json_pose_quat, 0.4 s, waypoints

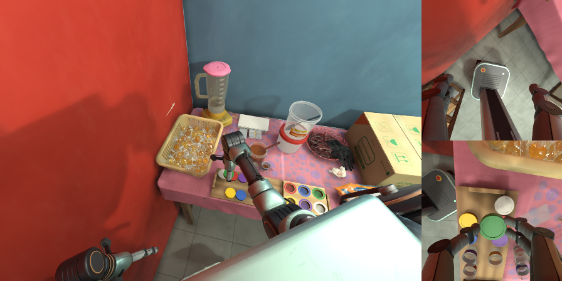R 481 -259 87, 0 0 -100, 90 -45 0, 40, tips 0 -28 145, 12 28 146, -12 30 146. L 273 179 130, 6 -19 -98, 17 -97 19, 126, tips 0 75 145, 12 -74 147, -12 -74 147. Base. Camera 122 -28 863, 57 -23 -79, -37 -93 0
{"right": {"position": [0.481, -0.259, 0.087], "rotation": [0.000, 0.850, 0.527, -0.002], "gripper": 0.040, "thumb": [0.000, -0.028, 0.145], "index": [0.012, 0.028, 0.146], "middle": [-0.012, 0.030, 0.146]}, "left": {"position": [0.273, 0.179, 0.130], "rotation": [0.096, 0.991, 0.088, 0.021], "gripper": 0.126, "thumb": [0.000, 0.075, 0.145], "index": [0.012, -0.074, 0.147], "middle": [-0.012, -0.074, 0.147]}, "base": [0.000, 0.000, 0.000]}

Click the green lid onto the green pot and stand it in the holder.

{"right": {"position": [0.532, -0.340, 0.086], "rotation": [0.000, 0.798, 0.603, 0.003], "gripper": 0.025, "thumb": [0.000, -0.001, 0.134], "index": [0.012, 0.006, 0.139], "middle": [-0.012, 0.006, 0.139]}}
